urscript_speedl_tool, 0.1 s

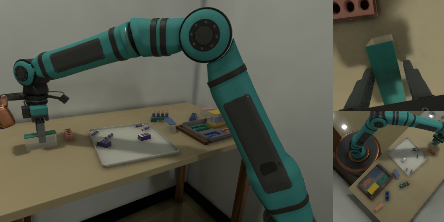R -420 330 692, 0 100 0, 58 0 -82, 45. Camera 367, 2 29 96, 100 -6 0

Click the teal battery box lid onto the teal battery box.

speedl(in_tool([0.000, 0.000, 0.000, 0.00, 0.00, 0.00]), a=5)
rq_move(202)
